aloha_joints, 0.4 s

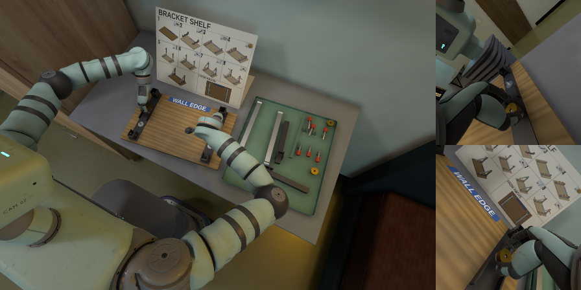R joints 61 43 -64 104 57 -86 91, 532 -92 36, 0 -1 -100, 99 16 0, 20, tips 13 21 104, 20 54 105, 5 54 105. L joints 73 46 -72 64 154 -121 -85, 490 220 36, 0 -1 -100, 93 37 0, 15, tips 23 -26 103, 19 -55 105, 4 -52 104. Torso joints 232. Base. Camera 194 -315 833, 31 22 -92, 45 -89 -5
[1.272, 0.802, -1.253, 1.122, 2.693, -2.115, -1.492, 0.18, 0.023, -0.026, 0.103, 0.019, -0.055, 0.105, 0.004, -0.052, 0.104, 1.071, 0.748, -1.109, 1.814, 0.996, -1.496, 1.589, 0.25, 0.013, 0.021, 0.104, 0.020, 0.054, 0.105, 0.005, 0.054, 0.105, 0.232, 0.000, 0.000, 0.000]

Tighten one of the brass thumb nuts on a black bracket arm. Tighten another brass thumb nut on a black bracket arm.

[1.284, 0.786, -1.266, 1.115, 2.689, -2.164, -1.517, 0.00, 0.010, -0.047, 0.094, 0.018, -0.041, 0.100, 0.005, -0.045, 0.101, 1.071, 0.750, -1.108, 1.813, 0.998, -1.491, 1.584, 0.05, 0.015, 0.043, 0.097, 0.019, 0.042, 0.101, 0.005, 0.045, 0.100, 0.232, 0.000, 0.000, 0.000]
